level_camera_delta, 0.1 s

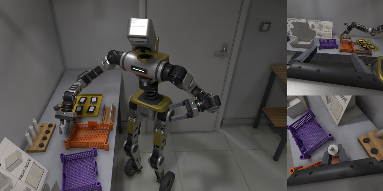R -472 929 997, -14 77 -62, -97 0 22, 21. L 141 726 919, -96 27 -4, 0 14 99, 110. Base. Camera 1070, 0 56 83, 100 1 0

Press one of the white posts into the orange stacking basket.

R499513495500500500479 L500500500 B500500500
